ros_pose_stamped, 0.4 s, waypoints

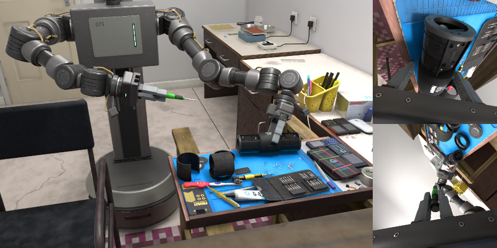R 684 132 231, 19 96 -22, -52 -10 -85, 16. L 715 489 46, 43 -45 -79, 84 -13 53, 82. Camera 1620 48 611, -88 15 -46, 18 98 -3
right_pose: {position: {x: 0.6842, y: 0.1319, z: 0.2306}, orientation: {x: -0.733, y: 0.272, z: 0.101, w: 0.615}}
right_gripper: {position: 0.0156}
left_pose: {position: {x: 0.7151, y: 0.4891, z: 0.0463}, orientation: {x: 0.751, y: 0.573, z: 0.038, w: 0.325}}
left_gripper: {position: 0.0822}

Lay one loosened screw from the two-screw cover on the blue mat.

right_pose: {position: {x: 0.6842, y: 0.1318, z: 0.2307}, orientation: {x: -0.733, y: 0.272, z: 0.100, w: 0.615}}
right_gripper: {position: 0.0000}
left_pose: {position: {x: 0.7015, y: 0.4984, z: 0.0796}, orientation: {x: 0.755, y: 0.581, z: 0.037, w: 0.303}}
left_gripper: {position: 0.0422}
